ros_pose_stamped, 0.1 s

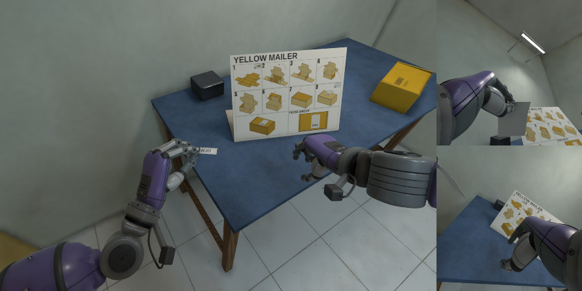R 450 -201 171, 23 10 -97, 95 20 24, 25, tips 15 20 124, 15 74 126, 6 44 74, -10 41 66. L 434 54 240, 75 -62 -24, -43 -18 -88, 0, tips 15 -42 124, 21 -52 125, 4 -51 125, -12 -47 120. Base. Head 0 48. Camera 139 1 590, 67 0 -74, 0 -100 0
right_pose: {position: {x: 0.4503, y: -0.2006, z: 0.1706}, orientation: {x: 0.622, y: 0.773, z: 0.112, w: 0.057}}
right_gripper: {position: 0.0246}
right_thumb: {thumb_x: 0.0146, thumb_y: 0.0195, thumb_z: 0.1243}
right_index: {index_x: 0.0152, index_y: 0.0743, index_z: 0.1256}
right_middle: {middle_x: 0.0060, middle_y: 0.0438, middle_z: 0.0745}
right_ring: {ring_x: -0.0099, ring_y: 0.0407, ring_z: 0.0662}
left_pose: {position: {x: 0.4335, y: 0.0539, z: 0.2404}, orientation: {x: -0.480, y: 0.625, z: -0.600, w: 0.138}}
left_gripper: {position: 0.0000}
left_thumb: {thumb_x: 0.0153, thumb_y: -0.0416, thumb_z: 0.1237}
left_index: {index_x: 0.0210, index_y: -0.0520, index_z: 0.1250}
left_middle: {middle_x: 0.0042, middle_y: -0.0514, middle_z: 0.1246}
left_ring: {ring_x: -0.0118, ring_y: -0.0465, ring_z: 0.1205}
base: {forward: 0.0000, left: 0.0000, turn_left: 0.000}
head: {pan: 0.001, tilt: 0.836}

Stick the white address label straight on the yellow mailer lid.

right_pose: {position: {x: 0.4505, y: -0.2011, z: 0.1704}, orientation: {x: 0.622, y: 0.773, z: 0.112, w: 0.057}}
right_gripper: {position: 0.0248}
right_thumb: {thumb_x: 0.0148, thumb_y: 0.0203, thumb_z: 0.1244}
right_index: {index_x: 0.0149, index_y: 0.0742, index_z: 0.1255}
right_middle: {middle_x: 0.0057, middle_y: 0.0439, middle_z: 0.0739}
right_ring: {ring_x: -0.0099, ring_y: 0.0407, ring_z: 0.0663}
left_pose: {position: {x: 0.4338, y: 0.0533, z: 0.2403}, orientation: {x: -0.480, y: 0.625, z: -0.600, w: 0.138}}
left_thumb: {thumb_x: 0.0145, thumb_y: -0.0509, thumb_z: 0.1204}
left_index: {index_x: 0.0205, index_y: -0.0449, index_z: 0.1220}
left_middle: {middle_x: 0.0042, middle_y: -0.0467, middle_z: 0.1224}
left_ring: {ring_x: -0.0117, ring_y: -0.0463, ring_z: 0.1204}
base: {forward: -0.0027, left: -0.0257, turn_left: 0.036}
